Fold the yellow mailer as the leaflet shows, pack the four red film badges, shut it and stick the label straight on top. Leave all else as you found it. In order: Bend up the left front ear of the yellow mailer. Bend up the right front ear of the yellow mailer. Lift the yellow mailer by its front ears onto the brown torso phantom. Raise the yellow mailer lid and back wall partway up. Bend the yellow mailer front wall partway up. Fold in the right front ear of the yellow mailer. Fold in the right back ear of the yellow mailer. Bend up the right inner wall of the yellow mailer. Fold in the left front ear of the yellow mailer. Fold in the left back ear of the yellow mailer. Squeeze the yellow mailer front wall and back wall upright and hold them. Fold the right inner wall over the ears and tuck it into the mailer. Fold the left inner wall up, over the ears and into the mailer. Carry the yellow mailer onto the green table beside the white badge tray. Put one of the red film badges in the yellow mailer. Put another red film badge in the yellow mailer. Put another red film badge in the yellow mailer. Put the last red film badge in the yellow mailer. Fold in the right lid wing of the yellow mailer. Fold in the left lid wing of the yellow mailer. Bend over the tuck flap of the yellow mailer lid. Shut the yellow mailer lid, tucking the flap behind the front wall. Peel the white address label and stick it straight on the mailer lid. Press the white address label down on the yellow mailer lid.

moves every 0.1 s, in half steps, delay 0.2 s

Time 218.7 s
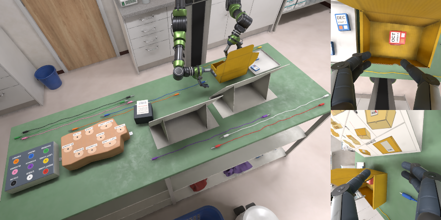C554 R554740486578562492440571463069t500456646i512542646m488542647e506678561 L601736544506598484407500463065t500542645i512459647m488459647e613692646

R504508502 L500598500510500502500
R508506504 L500604500512500502500
R516502510 L502602500512500502500
R533500517 L502592500510500502500
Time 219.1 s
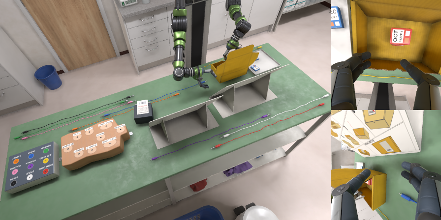C554 R555742486578562492440571463069t500456646i512542646m488542647e506677559 L600749544506599488407501463065t500542645i512459647m488459647e613692643

R543498529 L502580502508500502500
R531496543 L500552502
R507496552
R492500556
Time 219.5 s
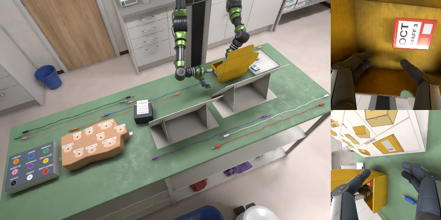C554 R560742489578562492440571463069t500456646i512542646m488542647e509680564 L600763543505600493407502464065t500541645i512459647m488458646e613691638

R486502554 Lt500502501m500502501
R487504552
R489506550t500499500
R495504536 Lt500503502
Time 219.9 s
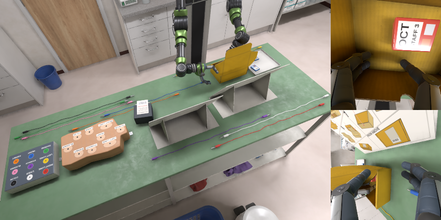C554 R558742498578562492439570463069t500457646i512542646m488542647e508685575 L600763543504600493407501464065t500541644i512459647m488457646e613691638

Lm500503502
R500500508t500499499
Rt500498499 Lt500503502m500503502
Lm500503502
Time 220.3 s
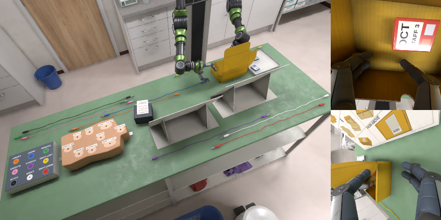C554 R557743503578562492439571463069t500457646i512542646m488542647e508687580 L600763543504600493407501464065t500541645i512459647m488458646e613691638

hold
R502500506 Lt500504501m500504502
R505500518
R511500530494502504500
